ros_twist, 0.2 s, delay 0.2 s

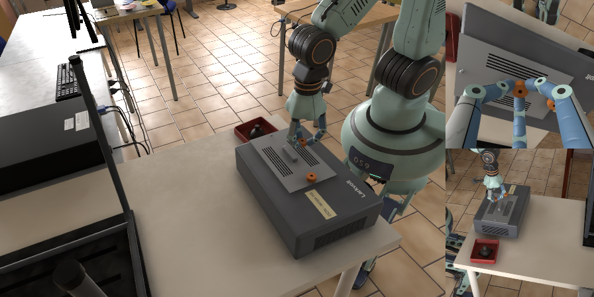R 300 -87 155, 0 1 -100, 48 88 1, 19, tips 0 -17 146, 15 9 146, -15 8 146. Base. Camera 825 254 664, -46 -60 -65, -74 67 -9

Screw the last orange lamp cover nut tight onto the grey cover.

twist: {linear: {x: -0.019, y: -0.192, z: -0.005}, angular: {x: 0.01, y: 0.03, z: 1.83}}
gripper: {position: 0.004}
thumb: {thumb_x: 0.000, thumb_y: 0.000, thumb_z: 0.000}
index: {index_x: 0.000, index_y: 0.000, index_z: 0.000}
middle: {middle_x: 0.000, middle_y: 0.000, middle_z: 0.000}
cmd_vel: {linear: {x: 0.000, y: 0.000}, angular: {z: 0.00}}
